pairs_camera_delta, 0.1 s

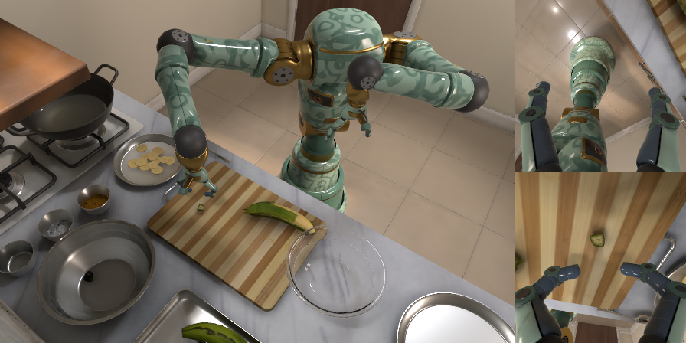R -137 53 926, -2 65 76, -96 -22 16, 31, tips 0 -21 84, 0 21 85. L 207 -81 905, -2 65 76, -99 12 -12, 83, tips 0 50 96, 0 -49 97. Camera 812, 2 -65 -76

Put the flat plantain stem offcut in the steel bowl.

R: position x=+0 y=+14 z=+13 rotation rx=+0.1 ry=-2.2 rz=-2.7 grip=+1 index index_x=+0 index_y=+0 index_z=+0 | L: position x=+0 y=+0 z=+0 rotation rx=-0.1 ry=+0.0 rz=+0.0
